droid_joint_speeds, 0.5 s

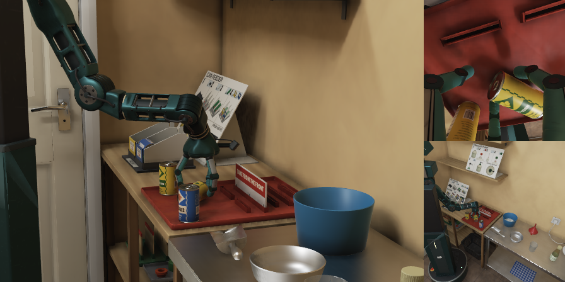R joints 74 21 69 39 -83 99, 269 -396 37, 0 -1 -100, -100 -9 0, 71, tips 0 -45 153, 37 22 152, -37 21 152. Torso joints 821. Base. Camera -1314 -1400 587, 83 51 -22, 52 -85 1

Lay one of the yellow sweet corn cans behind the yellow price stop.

[0.06, -0.05, 0.08, -0.03, 0.13, 0.22, 0.41, 0.000, -0.013, 0.000, 0.012, 0.007, 0.002, -0.013, 0.006, 0.002, 0.000, 0.000, 0.000, 0.000]
